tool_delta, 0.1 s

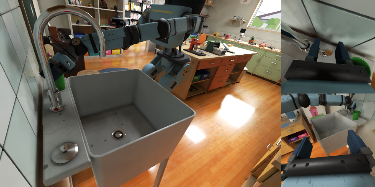R -166 110 1156, 18 7 -98, -98 0 -18, 94. L -336 261 465, -51 57 -65, -72 14 68, 43. Camera 682, 7 54 84, 99 -12 0

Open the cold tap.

R500500500 L500499500500500500460
